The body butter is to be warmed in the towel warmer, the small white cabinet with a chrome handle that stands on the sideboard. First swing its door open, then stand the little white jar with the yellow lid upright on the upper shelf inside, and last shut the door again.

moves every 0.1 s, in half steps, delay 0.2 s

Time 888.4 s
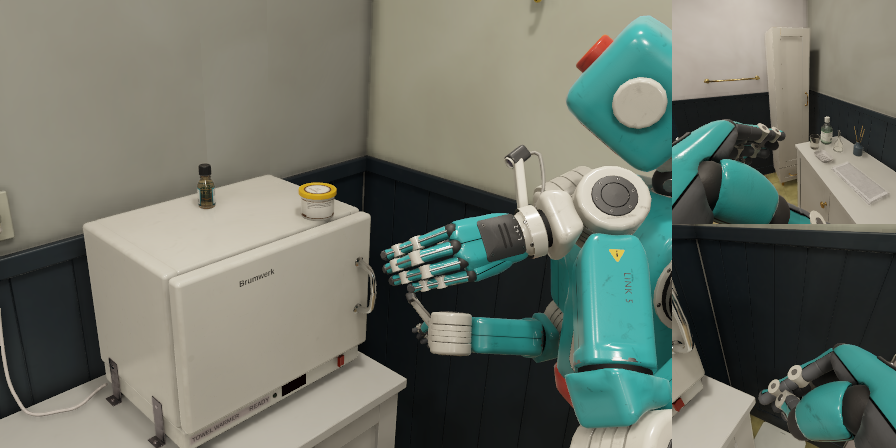C523 R536649489446564554570500571000t509538574i515528581m502532581r492532580l482533572e593631465 L518563381427554542562526574063t510508581i514431582m503430583r492430580l481431568e559588346

R494500534500490500500t498472506i502522502m499517501r500517501l499516501
R491498537500490500500t498472505i502524501m499518500r500518500l500516500
R489498541500488500500t500484501i500516499m501513499l501513499
R488500545500486500500i499508499m501507500r500507499
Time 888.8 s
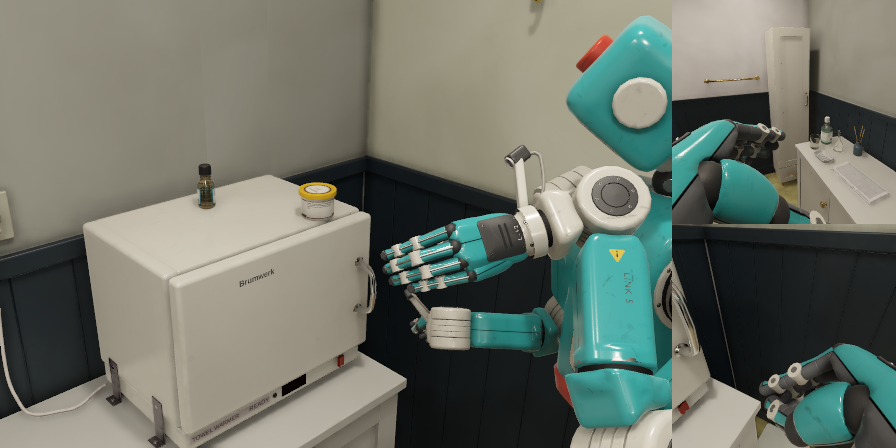C523 R535649493443564552567500574007t507522581i517538584m502541583r491541581l480542574e594630468 L518563381427554542562526574063t510508581i514431582m503430583r492430580l481431568e559588346

R487500548500484500500t501498500i498503499l501504499
R488498551500484500500t501500500
R488498553499484502500t502500500i498500499
R486498552500484500500i499500500
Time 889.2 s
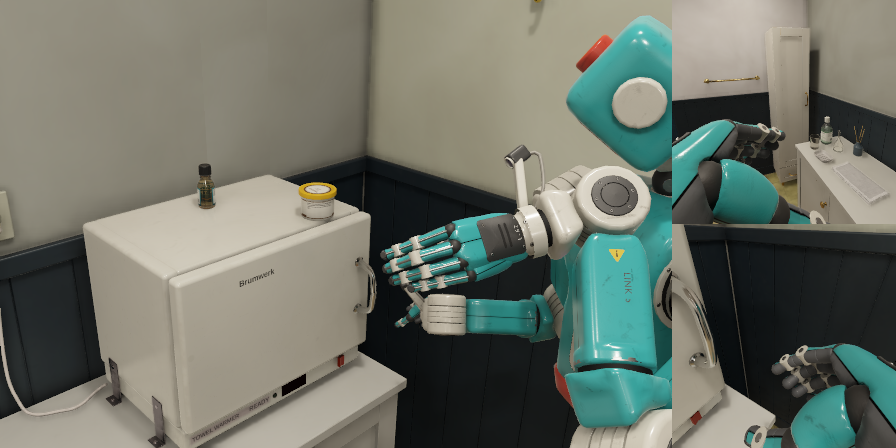C523 R532649503439564546559499581037t507507582i517554583m502553583r491554581l481554573e595628474 L518563381427554542562526574063t510508581i514431582m503430583r492430580l481431568e559588346

R483498549500486500500t501500500
R480500544500488500500e488486532
R478500537500492500500t501501500i499499500m501500500e483490528
R478498531500494500500e477494520
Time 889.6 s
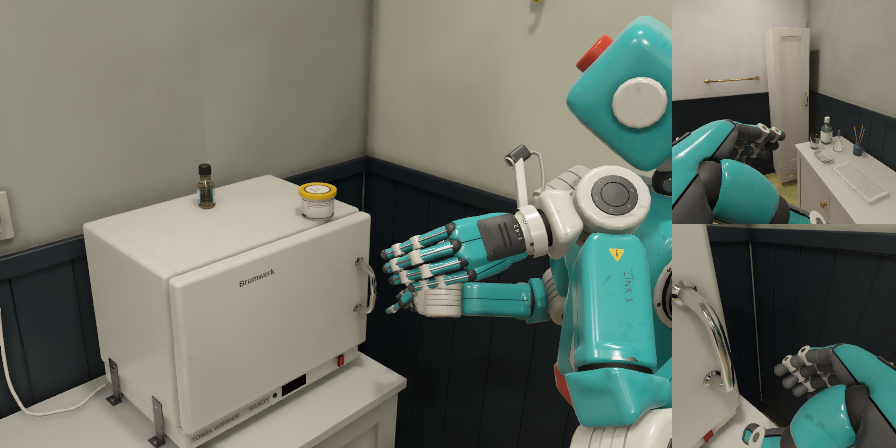C523 R528649514434564538550500587037t509507582i515555583m502554583r491554580l482555572e595625481 L518563382427554542562526574063t510508581i514431582m503430583r492430580l481431568e559588346

R476498522e475498513
R478498516
R481498513
R484498510
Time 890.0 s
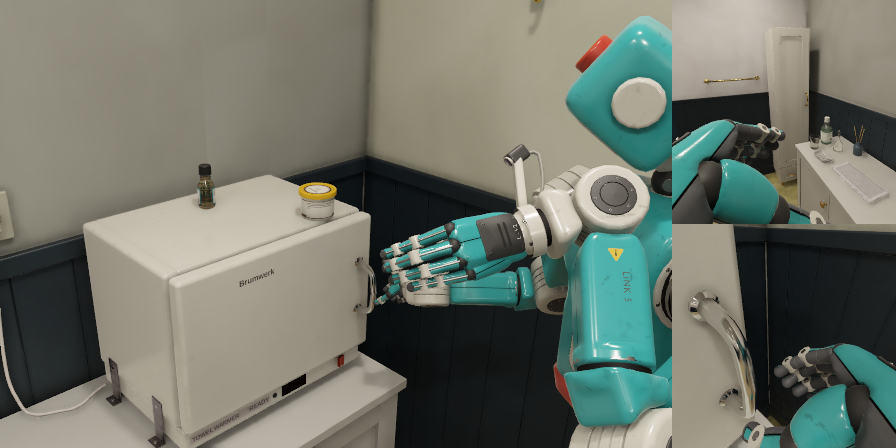C523 R523649521432564535545500589036t510508582i514554583m503554583r491554580l482555572e591623486 L518563382427554542562526574063t510508581i514431582m503430583r492430580l481431568e559588346

R489498509
R492498506
R497498503
R500498500
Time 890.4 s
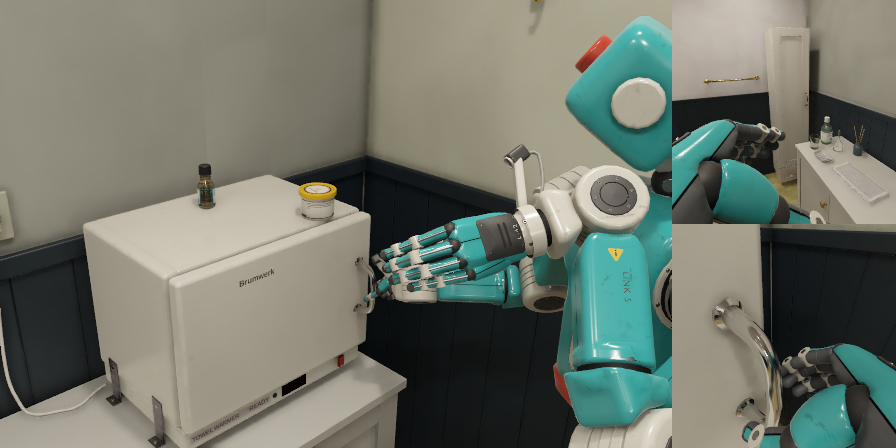C523 R519649523432564535545500589036t510508582i514554583m503554583r491554580l482555572e587623487 L518563382427554542562526574063t510508581i514431582m503430583r492430580l481431568e559588346

hold
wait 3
R503498497
R504496495
hold
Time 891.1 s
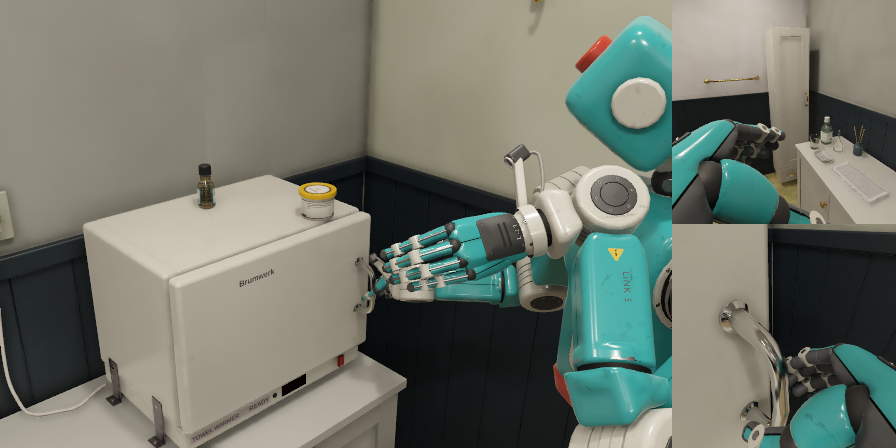C523 R518649524432564535545500589036t510508582i514554583m503554583r491554580l482555572e586623487 L518563382427554542562526574063t510508581i514431582m503430583r492430580l481431568e559588346

R503498499
hold
Rt500505500i500495500m500495500r500495500l500495500
hold
Rt500505500i500495500m500495500r500495500l500495500
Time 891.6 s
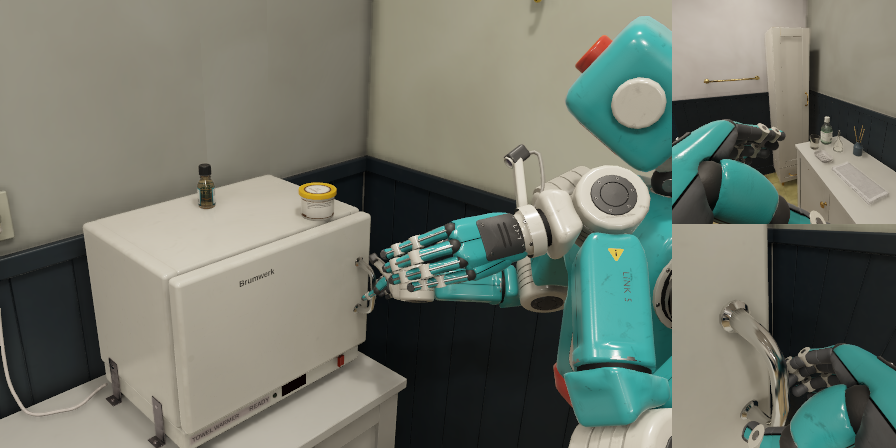C523 R518649523432564535545500589036t510508582i514554583m503554583r491554580l482555572e586623487 L518563382427554542562526574063t510508581i514431582m503430583r492430580l481431568e559588346

Rt500504500i500495500m500495500r500495500l500495500
R503500499t500504500i500495500m500495500r500494500l500495500
Rt500504500i500495500m500495500r500494500l500495500
Rt500503500i500495500m500495500r500494500l500495500
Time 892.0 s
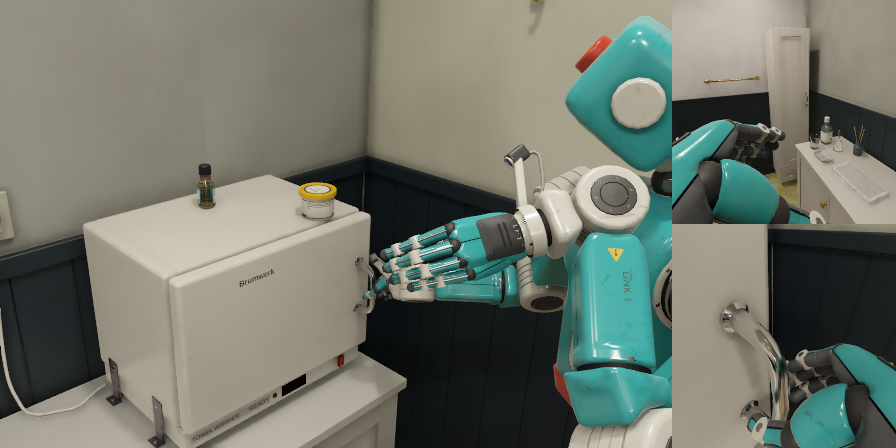C523 R518649523432564535545500589023t510514582i514547583m503547583r491547581l482548572e586623487 L518563382427554542562526574063t510508581i514431582m503430583r492430580l481431568e559588346

Rt500503500i500495500m500495500r500494500l500495500
Rt500504500i500495500m500495500r500494500l500495500
Rt500504500i500495500m500495500r500494500l500495500
Rt500504500i500494500m500495500r500494500l500495500
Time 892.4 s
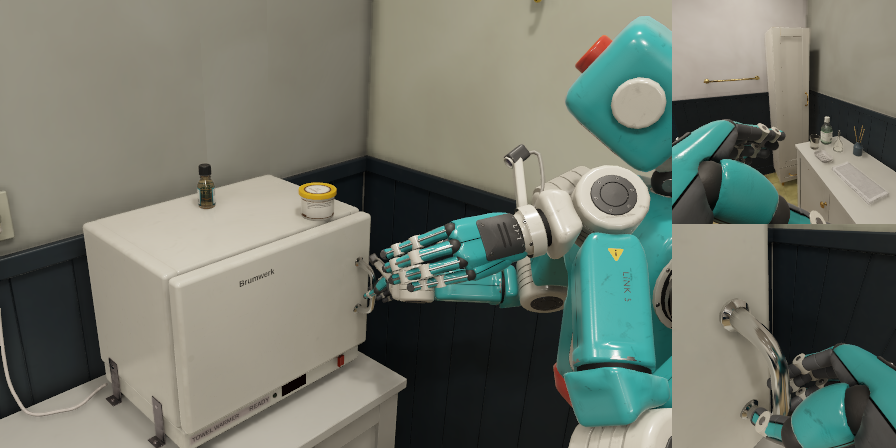C523 R518649523432564535545500589013t510518582i514541583m503541583r491540581l482542572e586623487 L518563382427554542562526574063t510508581i514431582m503430583r492430580l481431568e559588346

Rt500504500i500494500m500495500r500495500l500495500
Rt500504500i500495499m500495499r501499499l500496500
Rt500504500m500499499
Rt501516494i499491496m500495497r501496498l501495500
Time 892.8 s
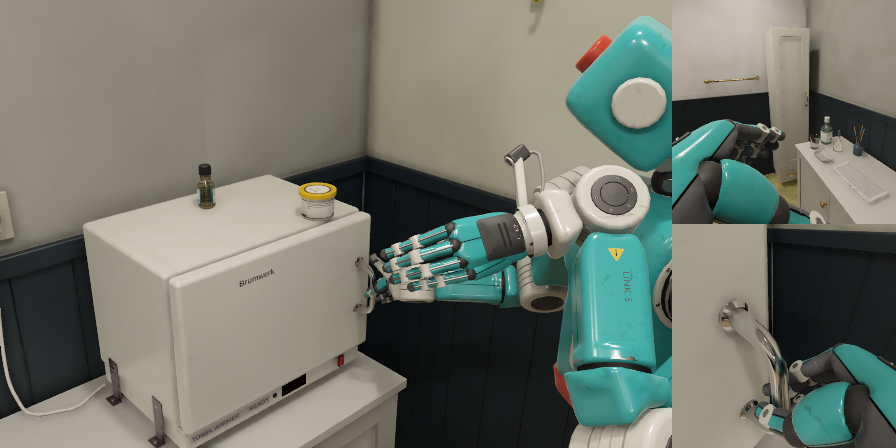C523 R518649524432564535545500589003t510522582i514535583m503536583r491535581l481536572e586623487 L518563382427554542562526574063t510508581i514431582m503430583r492430580l481431568e559588346

Rt504529482i498485491m500491494r501495498
Rt504528481i498485491m500490494
Rt504528481i498485491m501489494r501493497
Rt505529479i498484490m501488494r501492496
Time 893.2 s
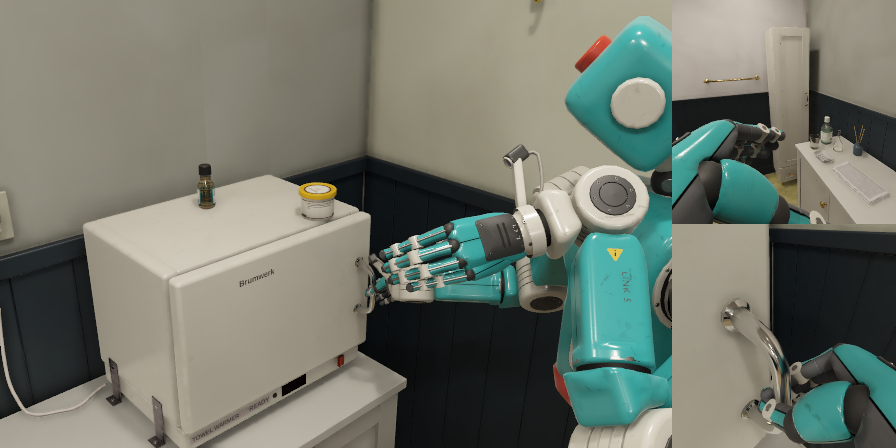C523 R518649523432564535545500589000t510525581i514531582m502535583r492535581l482532573e586623487 L518563382427554542562526574063t510508581i514431582m503430583r492430580l481431568e559589346

Rt507531475i498482487m499490494r501491495
Rt507532473i498481486m500489493
Rt507533472i497480486m500488493r502491496
Ri498481487
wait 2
Ri497480486
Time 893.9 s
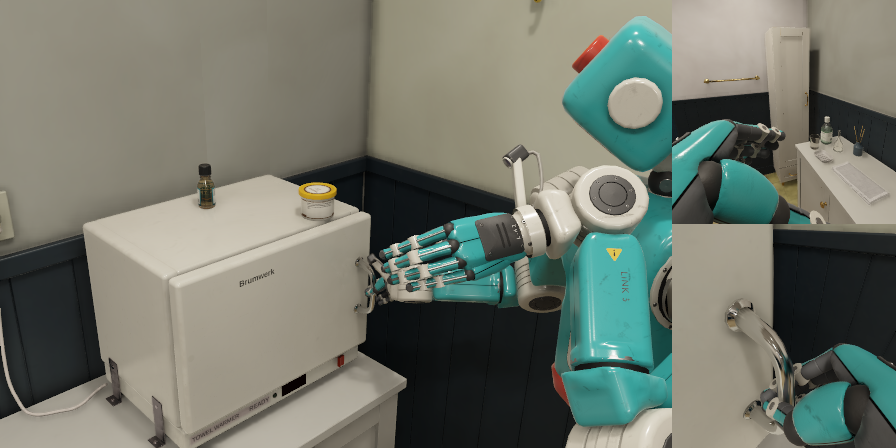C523 R517649524432565535545499589000t509527580i514529581m503532582r490536580l482530572e586623487 L518563382427554542562526574063t510508581i514431582m503430583r492430580l481431568e559588346

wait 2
R509498497
R510496495499502502500
R513496491
R514498488
R517498486500502500500t508532473i497479485m501489492
R517496484
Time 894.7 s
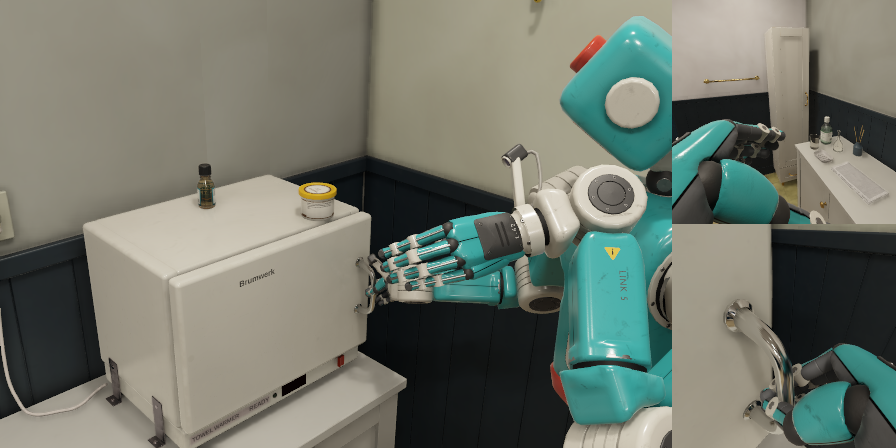C523 R518649523432564536546499589000t510527580i514530582m503532583r490536580l482530572e586623486 L517563382427554542562526574063t510508581i514431582m503430583r492430580l481431568e559588346

R517496486499504502500
R514498490
R511498491500504500500
R514498490
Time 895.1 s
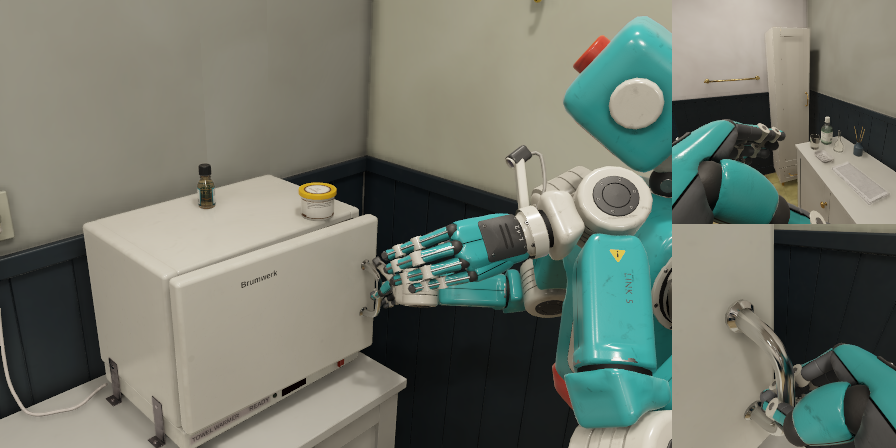C523 R520649521433564537548499588000t509527580i514529581m503532582r490536580l482530572e587624485 L518563381427554542562526574063t510508581i514431582m503430583r492430580l481431568e559588346

R515498486497504501500
R518498483497506501500e506502495
R519496479499506502500
R520496477499506502500
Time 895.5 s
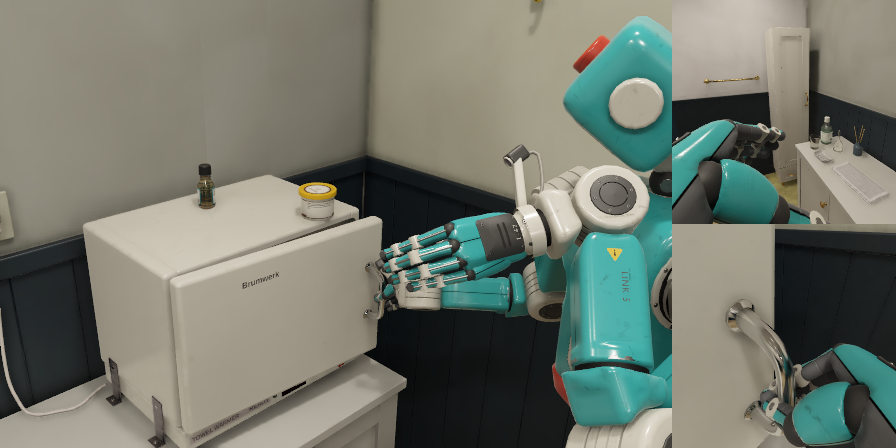C523 R522649518434564539550500586000t509527580i514529581m502532582r490536580l482530572e588625483 L518563382427554542562526574063t510508581i514431582m503430583r492430580l481431568e559588346

R523498472500506500500
R525498466500508500500
R529498459499510502500
R531498455499512502500
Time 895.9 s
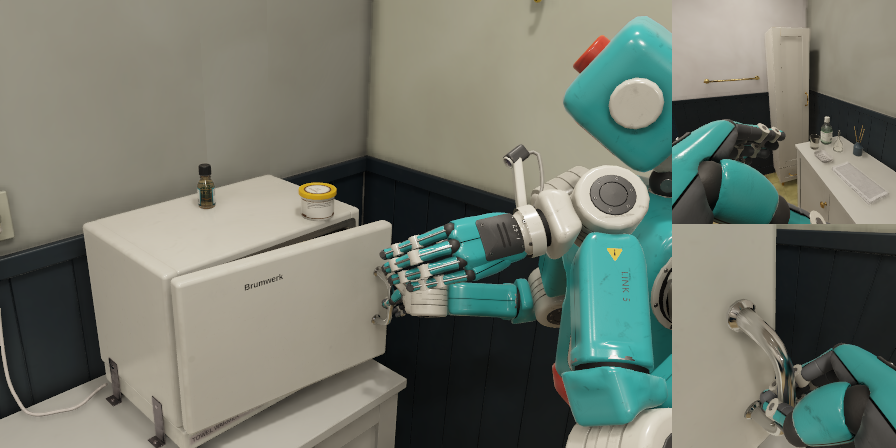C523 R525649512436565542554499584000t509527580i514529581m502531582r490535580l482530572e590626481 L518563382427554542562526574063t510508581i514431582m503430583r492430580l481431568e559588346

R531498449499514502500e504510472
R529498446499514502500
R529498448499512502500
R526498449500512500500
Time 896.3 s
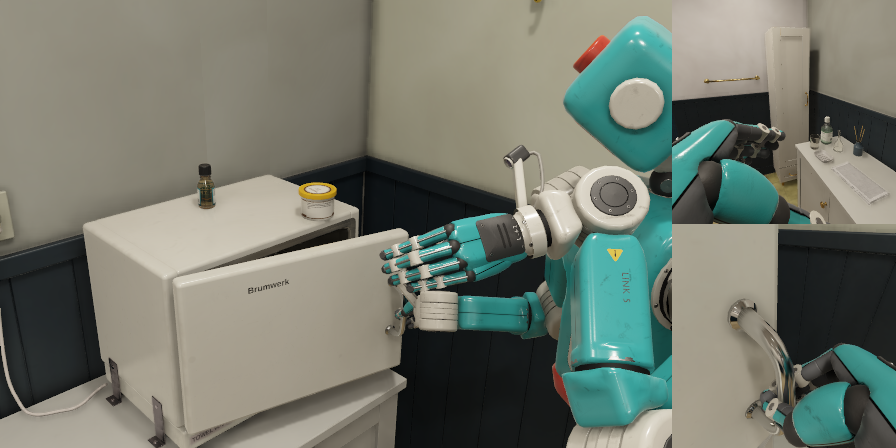C523 R531649502440564548562499578000t509526580i514529581m502531582r490535580l482530572e593628475 L518563381427554542562526574063t510508581i514431582m503430583r492430580l481431568e559588346

R522498455500510500500
R518498464499508502500t509533473m501491494
R515498473499506502500
R512498483499504502500
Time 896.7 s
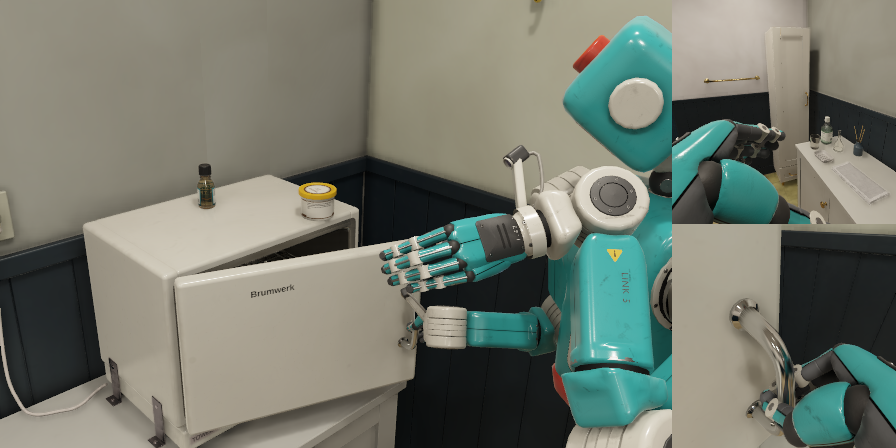C523 R535649493444564553568499573000t509526580i514528581m503531582r490535580l482530572e593630468 L518563381427554542562526574063t510508581i514431582m503430583r492430580l481431568e559588346

hold
R507498498
hold
hold
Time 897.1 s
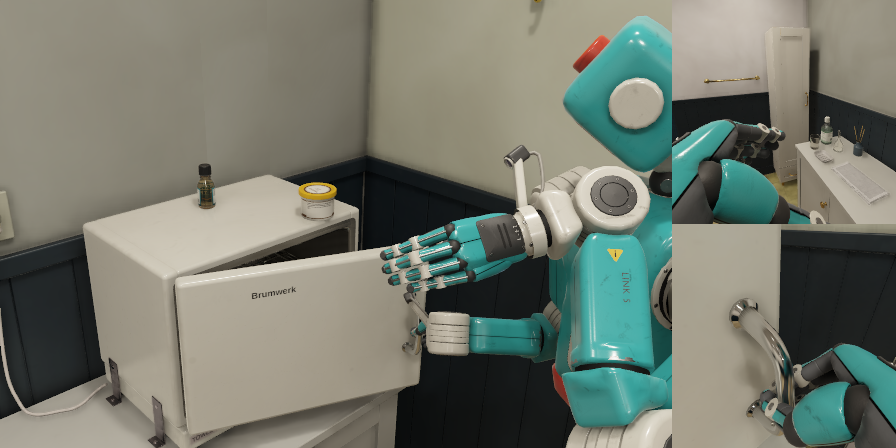C523 R536649489446564554570499571000t510526580i514529581m503531582r490535580l482530572e593631465 L518563381427554542562526574063t510508581i514431582m503430583r492430580l481431568e559588346

Rt508532476i498482488m500493496r502493497
Rt507528482i499491495m500495496
Rt504508499i501512502m500511501r501500500l498503501
Rt501476503i501534501m499533501r500520502l493516502
Rt500454493i502553491m499549492r500540496l493537495
Rt499456490i500545487m500544487r500546489l498545485
Rt498469487r501531489l502535483
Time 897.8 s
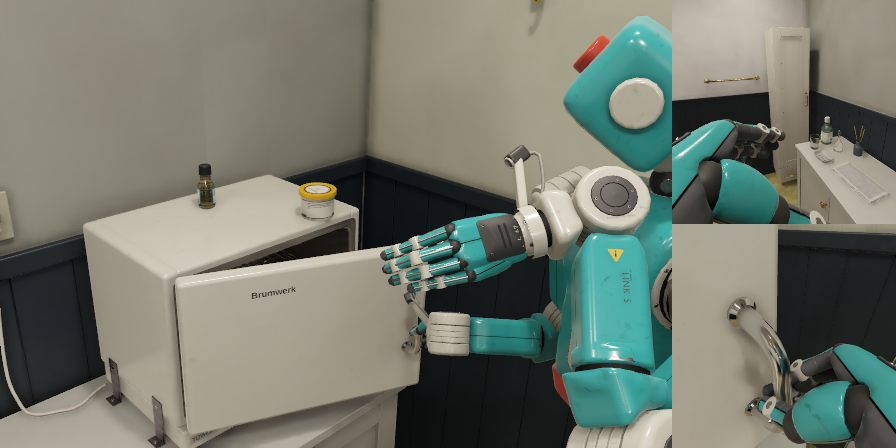C523 R536649489446564554570499571001t511525581i514534583m502538583r491537580l481532573e593631465 L518563381427554542562526574063t510508581i514431582m503430583r492430580l481431568e559588346

Rt499486491i499510493r502514492l505519485
Rr501507495l502507493
R503496499l502503496
R509488490504494499500t500500499
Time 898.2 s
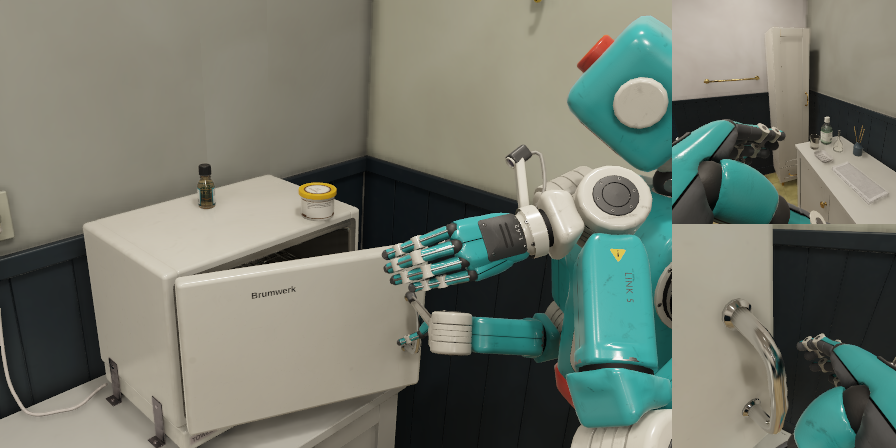C523 R536649489445564554570500572063t510477572i514586571m502587571r491584572l478580558e593631465 L518563381427554542562526574063t510508581i514431582m503430583r492430580l481431568e559588346

R514476481509484497500t499500499e517494512
R511466472514476496500e516492517
R499458468516472496500t500500499
R478450468516470495500t501500500
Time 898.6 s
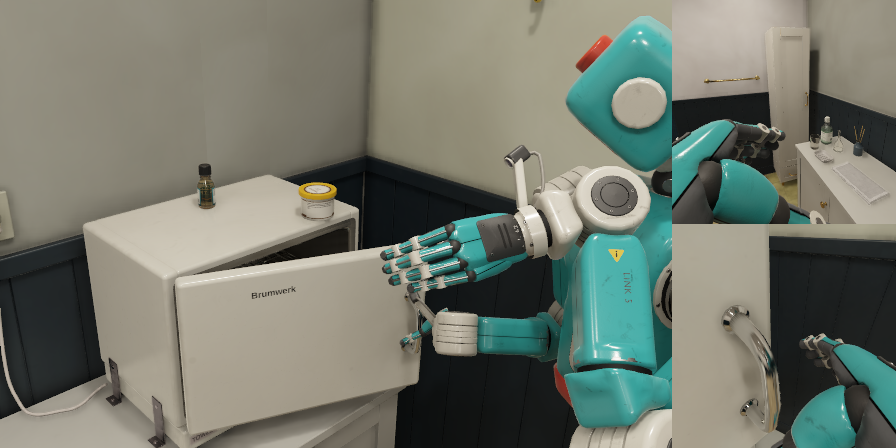C523 R537646487443563553566496575063t510475570i514587570m502587571r492588569l480582555e595630466 L518563381427554542562526574063t510508581i514431582m503430583r492430580l481431568e559588346

R460442467518468495500
R452440466518468495500
R449440468518468495500e457512491
R449440468518466495500e456510486
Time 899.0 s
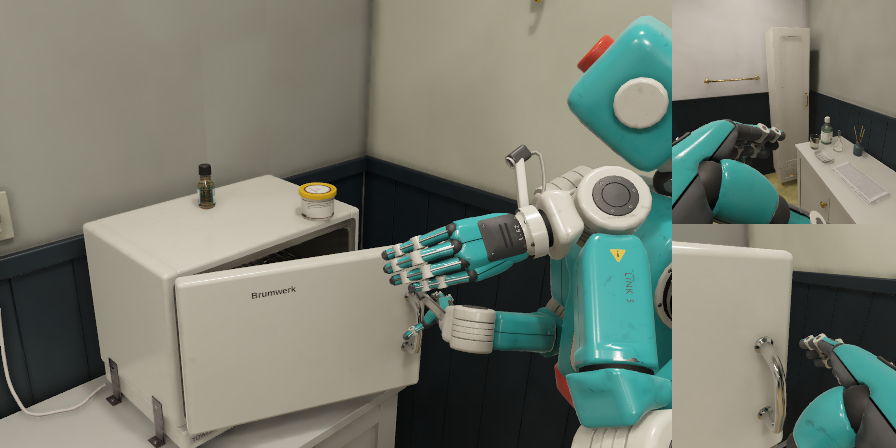C523 R533636480434559547548484586063t510475570i514587570m502587571r492588569l480583555e593630468 L518563381427554542562526574063t510508581i514431582m503430583r492430580l481431568e559589346

R451440468518466495500e449508495
R451440468520468496500e445504494
R449442468518468495500e450504480
R449442468519466493500e445500481
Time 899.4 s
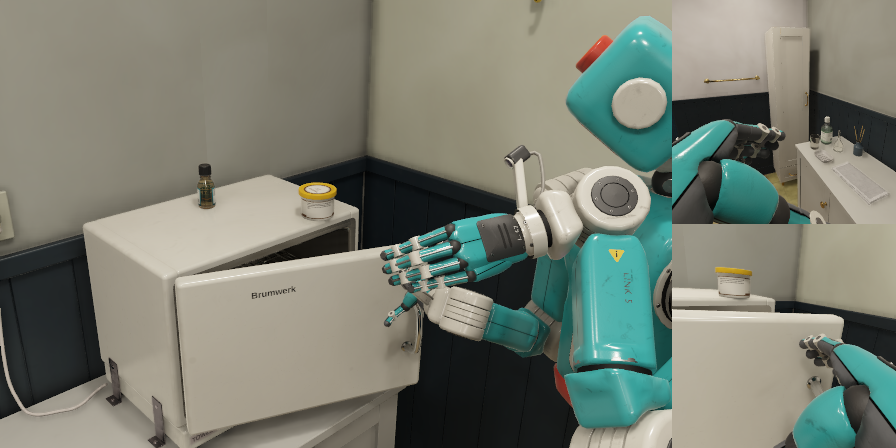C523 R521623473426556538525471592063t510475570i514587570m502587571r492588569l480583555e583632467 L518563381427554542562526574063t510508581i514431582m503430583r492430580l481431568e559588346

R451440468518466495500
R451444474518466495500
R455452484518468495500
R460464500518468495500
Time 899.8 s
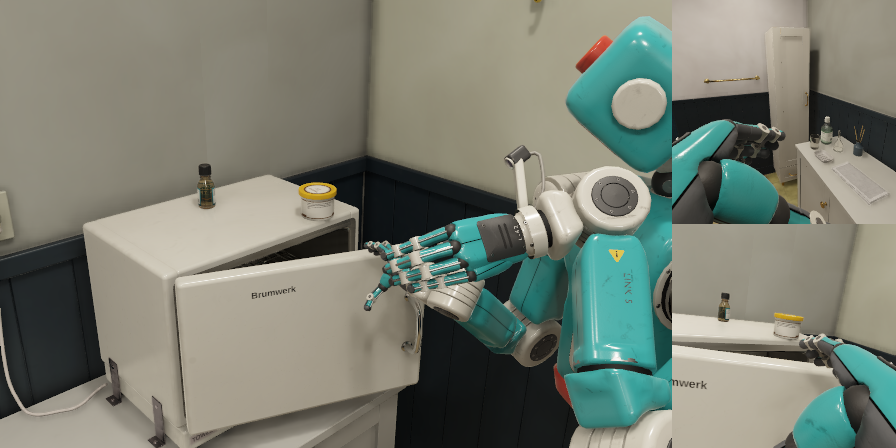C523 R510611465421555527501457590063t510475570i514587570m502587571r492588569l480583555e572632464 L518563381427554542562526574063t510508581i514431582m503430583r492430580l481431568e559588346

R466476515518466495500
R470488528518466495500
R472494535518468495500
R473496540518468495500e512468575
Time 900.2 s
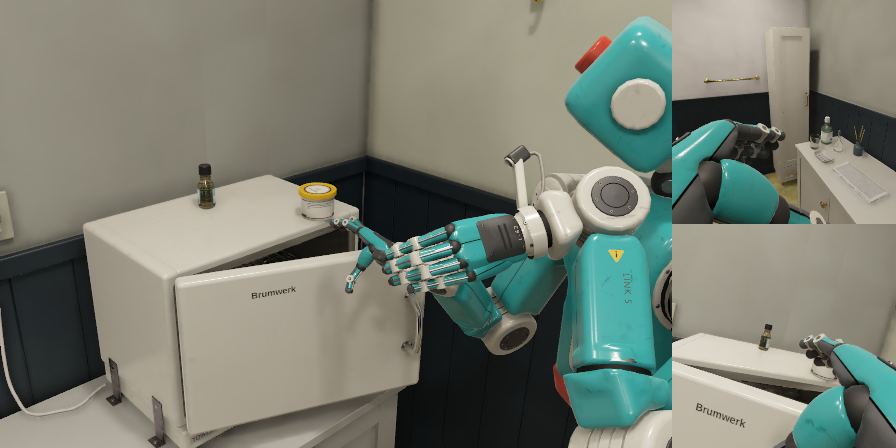C523 R500603464418555515478446581063t510475570i514587570m502587571r492588569l480583555e565629470 L518563381427554542562526574063t510508581i514431582m503430583r492430580l481431568e559588346

R473496540519468493500
R474496538519468493500
R474496538518468495500
R474494538518466495500
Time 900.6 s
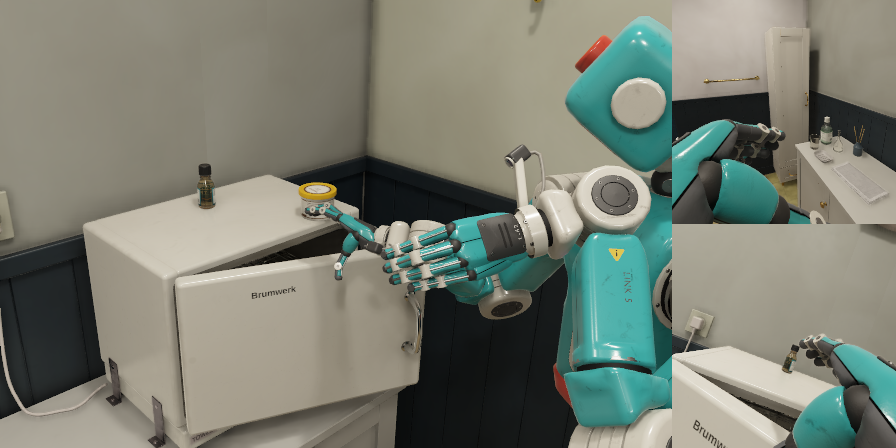C523 R495602471418557504460438567063t510475570i514587570m502587571r492588569l480583555e568623485 L518563382427554542562526574063t510508581i514431582m503430583r492430580l481431568e559588346

R474494536518466495500
R474494536518468495500
R474494538518468495500
R472494535518468495500
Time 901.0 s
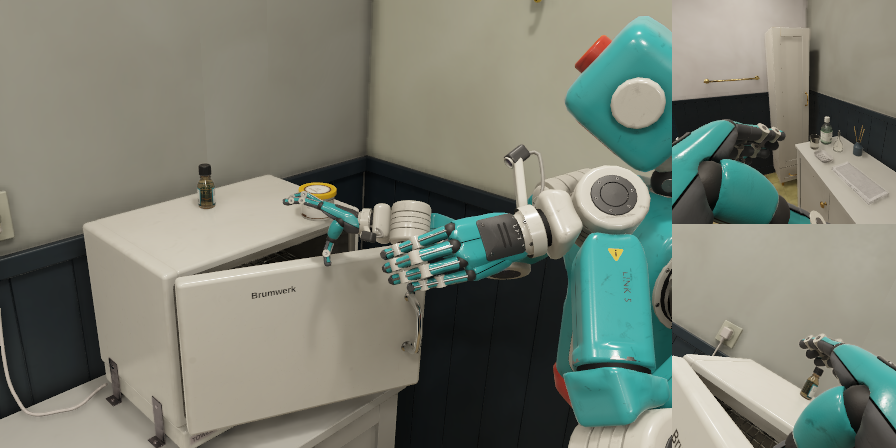C523 R488601479421561493443432546063t510475570i514587570m502587571r492588569l480583555e571613497 L518563382427554542562526574063t510508581i514431582m503430583r492430580l481431568e559588346

R474496536518468495500
R477504533518466495500
R479514527518468495500
R487536515516472496500
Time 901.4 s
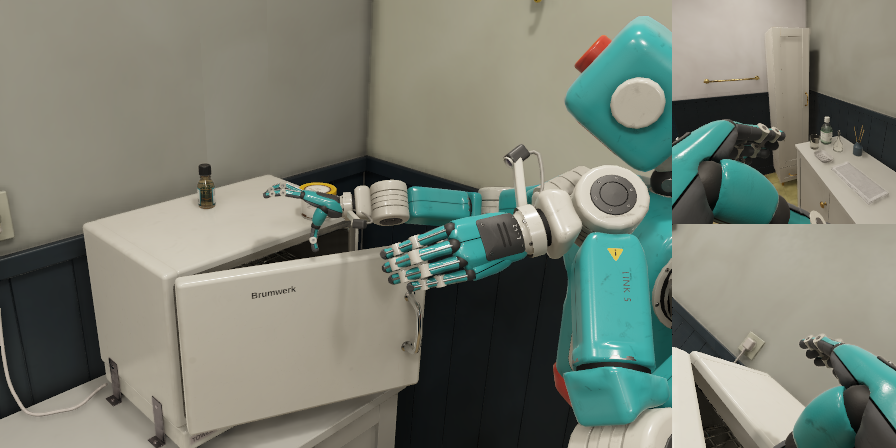C523 R481601488427566482431430519063t510475570i514587570m502587571r492588569l480583555e570598506 L518563382427554542562526574063t510508581i514431582m503430583r492430580l481431568e559588346

R497554503514476496500
R510546486509482497500
R517526472
R523510467499498497500
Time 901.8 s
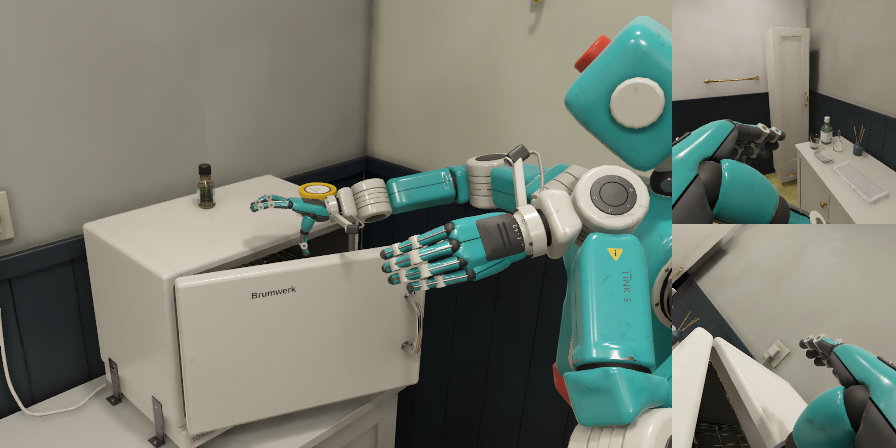C523 R478609492434571476427431496063t510475570i514587570m502587571r492588569l480583555e566588508 L518563382427554542562526574063t510508581i514431582m503430583r492430580l481431568e559589346

R528502469497502497500
R535500463493506496500
R538498453491508495500
R539500441489510495500
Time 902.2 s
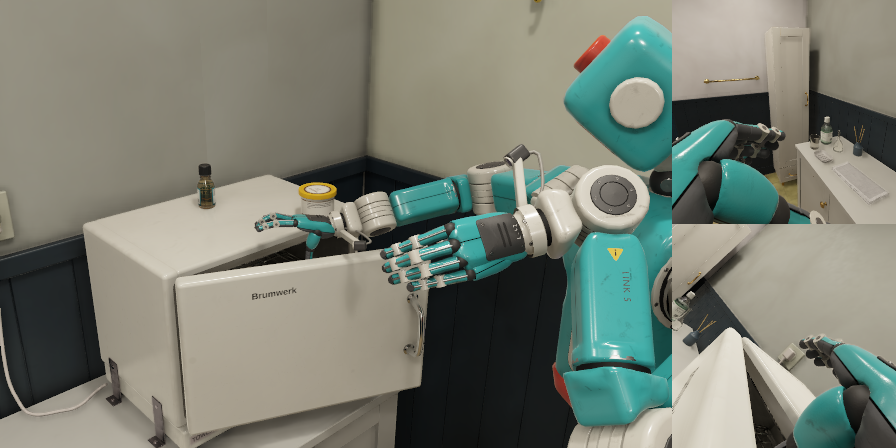C523 R481613486436573474426433493063t509476570i514587570m502587571r492588569l480583555e568592507 L518563382427554542562526574063t510508581i514431582m503430583r492430580l481431568e559588346

R538502430488510492500
R534500423488510492500
R527500420488510492500e489550469
R519502418486512491500e474550461
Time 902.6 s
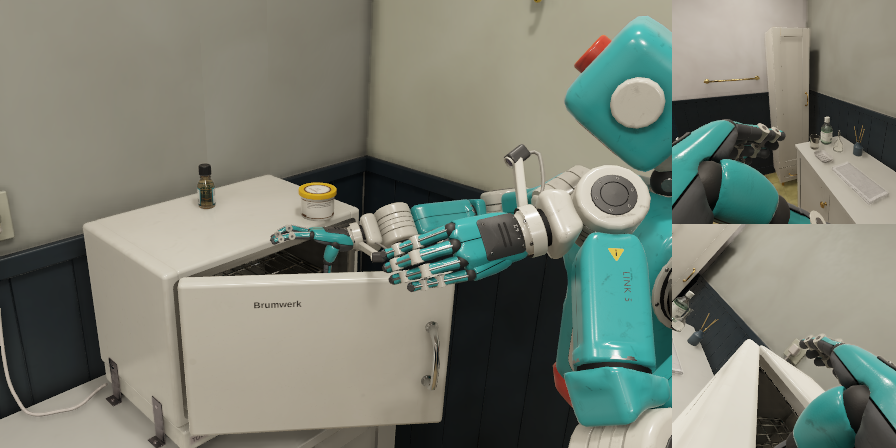C523 R487613476437573473424435502063t509476570i514587570m502587571r492588569l480583555e573603504 L518563382427554542562526574063t510508581i514431582m503430583r492430580l481431568e559589346

R513504416486512491500e465554450
R508504413486510491500e457556436
R500502412488510492500e452552426
R491502414488510492500e450544418
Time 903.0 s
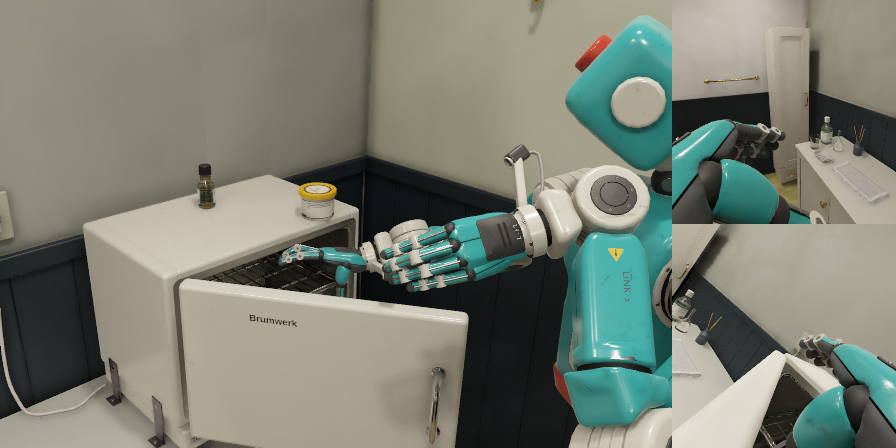C523 R492614457440574471420442516063t510476570i514587570m502587571r492588569l480583555e569614496 L518563382427554542562526574063t510508581i514431582m503430583r492430580l481431568e559588346

R486502416487510494500e453534414
R483502426489510495500
R480502435491508495500
R479504445491506495500
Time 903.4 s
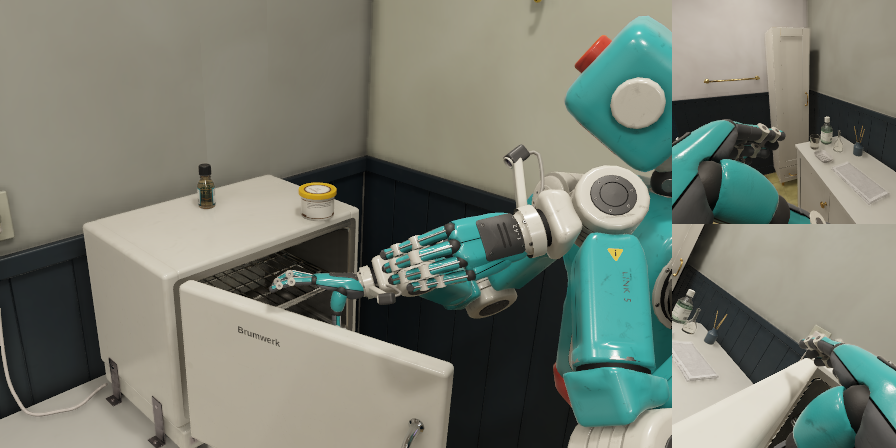C523 R491615441442575468419447526063t510475570i514587570m502587571r492588569l480583555e559623479 L518563382427554542562526574063t510508581i514431582m503430583r492430580l481431568e559588346

R481502454493506496500
R484500464495504496500
R487500473495504496500
R493500487
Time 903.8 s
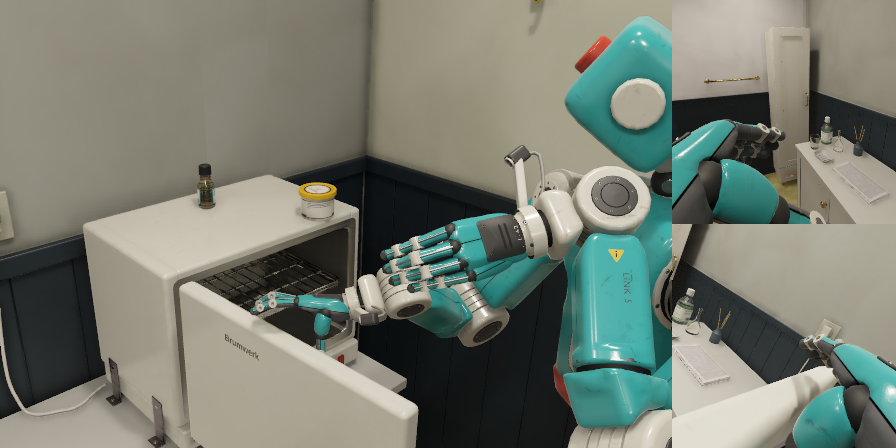C523 R485616426443575467419453534063t510475570i514587570m502587571r492588569l480583555e553625465 L518563381427554542562526574063t510508581i514431582m503430583r492430580l481431568e559588346

hold
hold
hold
hold
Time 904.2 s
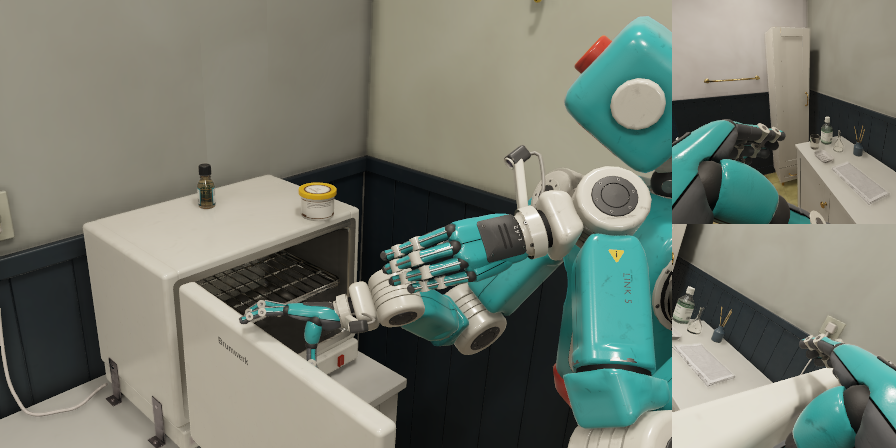C523 R483616422443575466419455537063t510475570i514587570m502587571r492588569l480583555e551625461 L518563381427554542562526574063t510508581i514431582m503430583r492430580l481431568e559588346

hold
R503500503
hold
hold
R501498503
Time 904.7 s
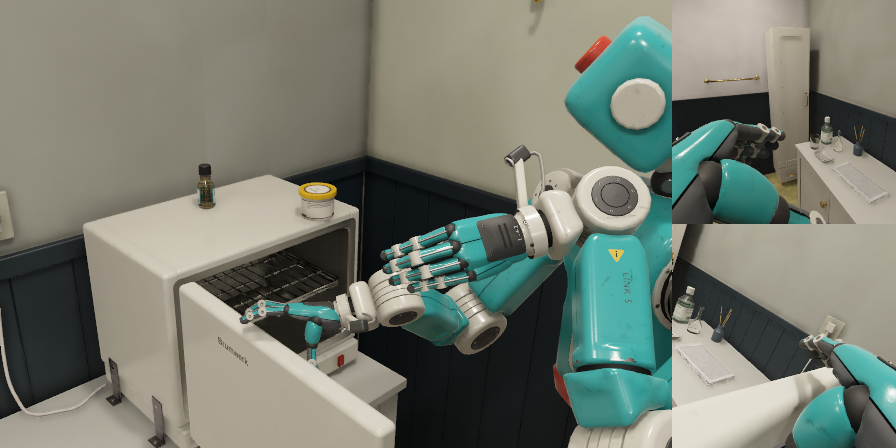C523 R483616423443575466419455537063t510475570i514587570m502587571r492588569l480583555e551625461 L518563381427554542562526574063t510508581i514431582m503430583r492430580l481431568e559588346

hold
R503498505
R508494521497506503500
R512490541491514508500
R517488562486520510500
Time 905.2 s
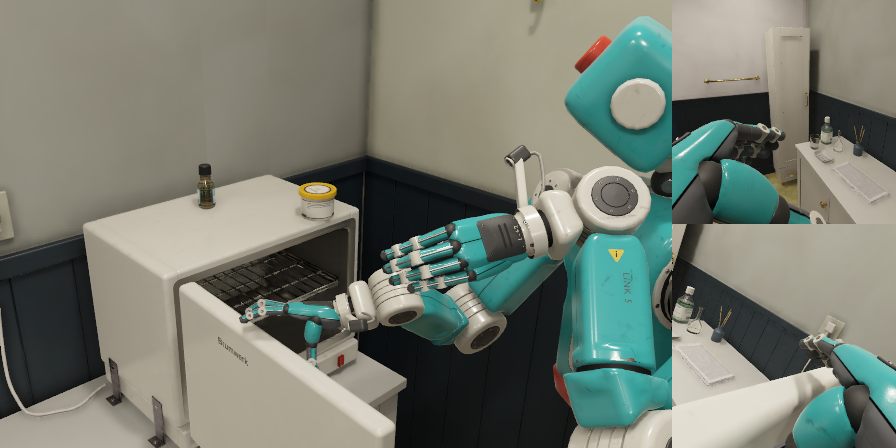C523 R483616423443575466419455537063t510475570i514587570m502587571r492588569l480583555e552625461 L518563381427554542562526574063t510508581i514431582m503430583r492430580l481431568e559588346

R518486577484522510500
R519484588484526512500e532504539
R522482593483530514500e534504540
R523482595481530513500
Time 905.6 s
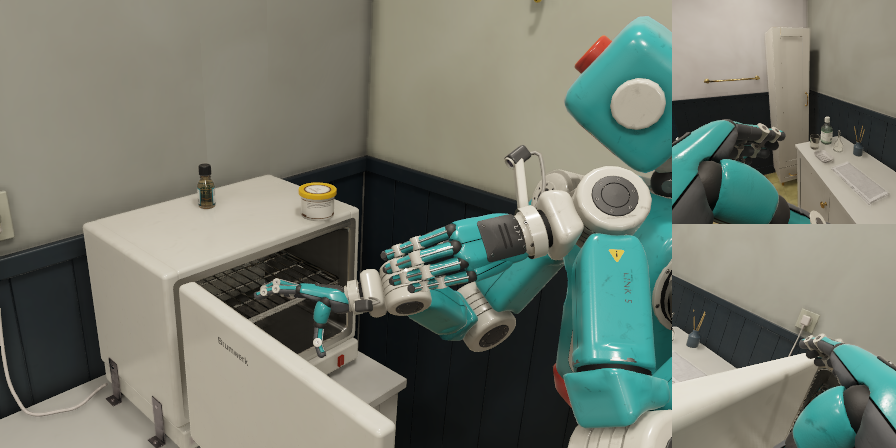C523 R486614435435568468427454551063t510475570i514587570m502587571r492588569l480583555e557627467 L518563381427554542562526574063t510508581i514431582m503430583r492430580l481431568e559588346

R521482594481530513500
R521482594481530513500
R521482594483530516500
R523482595483530516500
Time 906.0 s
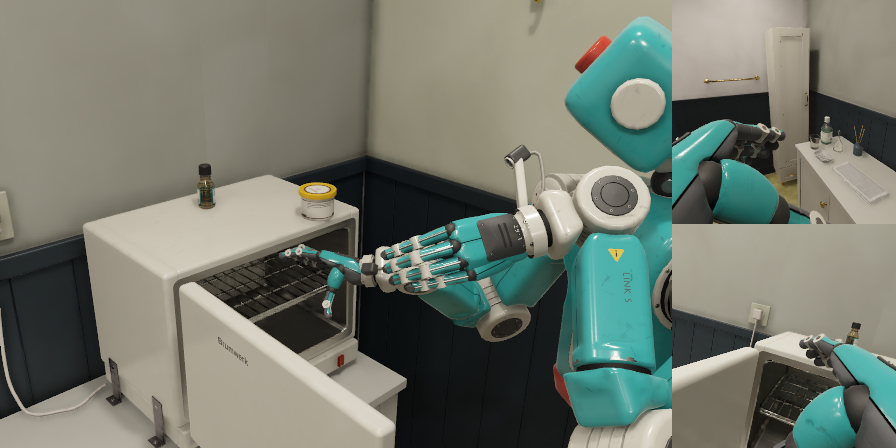C523 R489610453424559473442456568063t510475570i514587570m502587571r492588568l480583555e565628474 L518563381427554542562526574063t510508581i514431582m503430583r492430580l481431568e559588346

R523482595481530513500e523498513
R524484593481530513500e517496512
R522484591481530513500e512498508
R525486589481530513500e510500503
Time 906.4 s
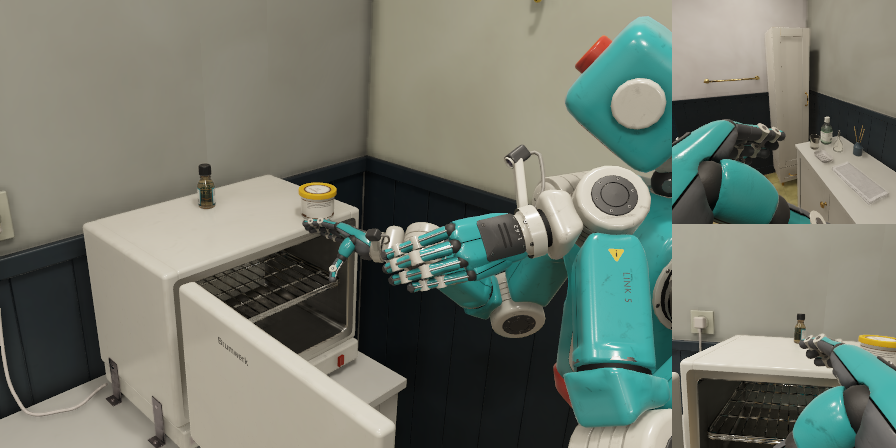C523 R493606476412546485466462586063t510475570i514587570m502587571r492588568l480583555e573628478 L518563381427554542562526574063t510508581i514431582m503430583r492430580l481431568e559588346

R527488590481530513500e508500500
R532492587481530513500e506502500
R534494586483532516500e503502497
R537500583483532514500
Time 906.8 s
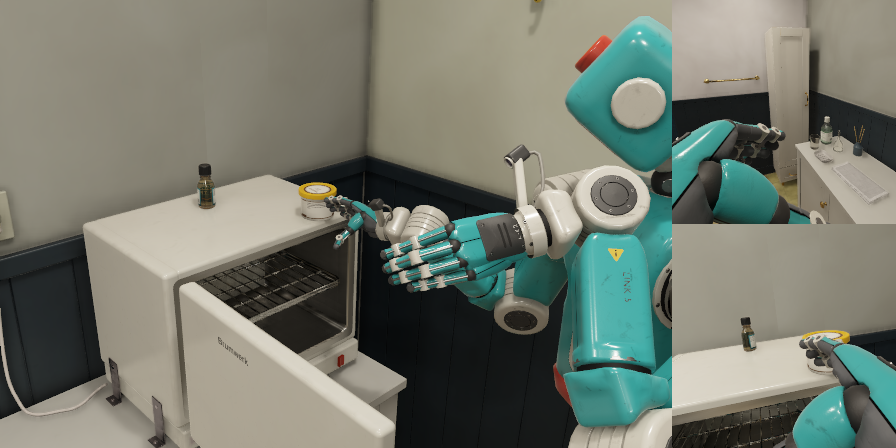C523 R497603493407537498486471595063t510475570i514587570m502587571r492588568l480583555e576628479 L518563382427554542562526574063t510508581i514431582m503430583r492430580l481431568e559588346

R541504578481530513500
R539506569484526512500
R535506561486524510500
R529504549489518509500
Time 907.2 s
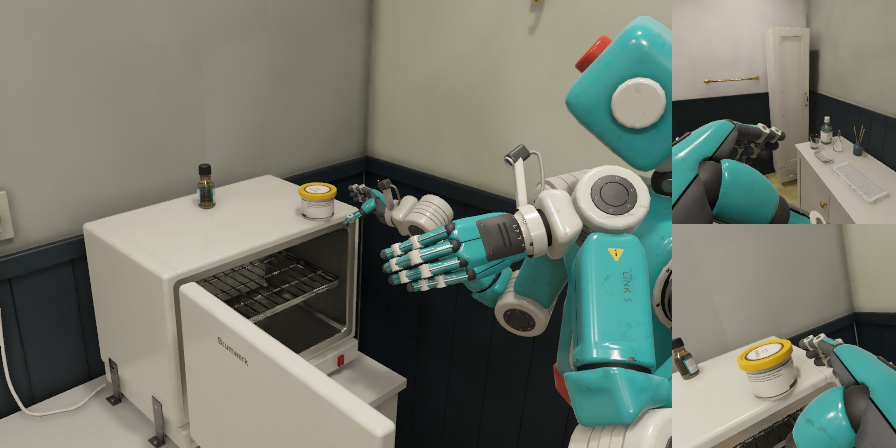C523 R505603514405528516513486598063t510475570i514587570m502587571r492588568l480583555e577628478 L518563382427554542562526574063t510508581i514431582m503430583r492430580l481431568e559588346

R522504536491514508500
R515502519494508505500
hold
hold
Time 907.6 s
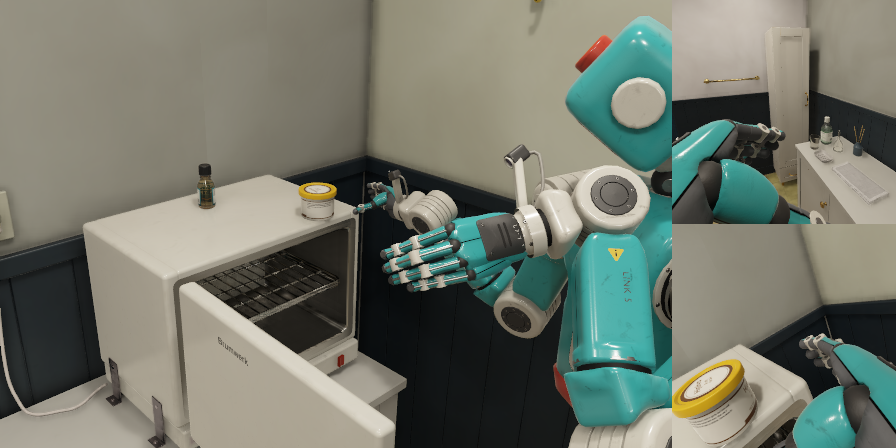C523 R511604524406524526526495596063t510475570i514587570m502587571r492588568l480583555e577629478 L518563382427554542562526574063t510508581i514431582m503430583r492430580l481431568e559588346

hold
R503498499
hold
R503496497
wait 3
